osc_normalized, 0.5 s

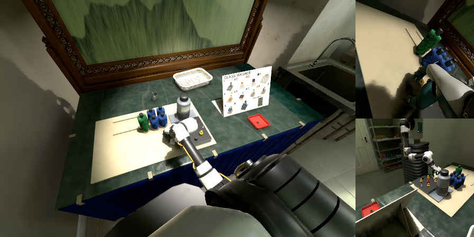R 447 -233 52, 0 0 -100, 92 38 0, 44, tips 15 17 124, 24 76 125, 7 77 125, -10 40 66, -21 40 59. Base. Head -32 49. Camera 64 -44 745, 55 -34 -76, -52 -85 1

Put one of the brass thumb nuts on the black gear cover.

[-0.007, 0.007, -0.035, 0.000, 0.000, 0.000, 0.21, -0.001, 0.036, -0.002, 0.000, -0.032, -0.001, 0.000, -0.031, 0.000, 0.000, 0.000, 0.000, 0.000, 0.000, 0.000, 0.000, 0.000, 0.000, 0.000, 0.000]
